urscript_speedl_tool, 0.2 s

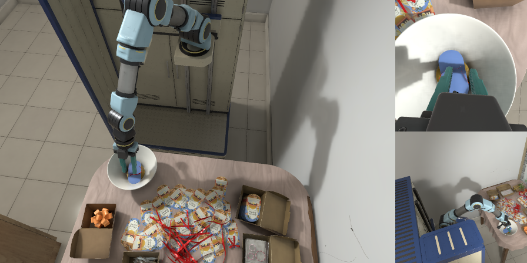R -264 945 415, -5 94 -33, -98 1 17, 30. Camera 1003, 0 85 53, 100 0 0

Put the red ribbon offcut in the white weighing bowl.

speedl(in_tool([0.026, 0.000, -0.084, 0.00, 0.00, 0.00]), a=5)
rq_move(159)
